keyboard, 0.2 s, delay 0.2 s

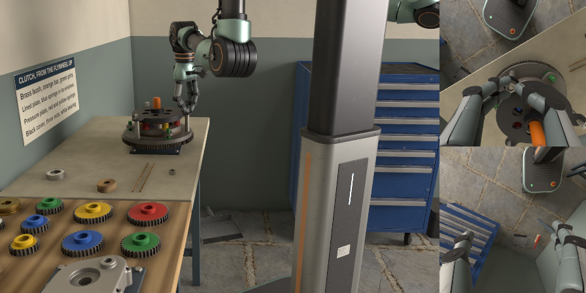R 420 228 1573, 0 100 0, -88 0 -48, 126, tips 0 -75 146, 12 74 147, -12 74 147. L -106 317 1314, 1 100 3, -56 3 -83, 4, tips 0 11 144, 12 -10 146, -12 -10 145. Base. Camera 455, 0 32 95, 100 -1 0

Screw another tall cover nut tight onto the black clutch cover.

L> w1 e24 x4 index 0 -1 1 middle 0 -1 1
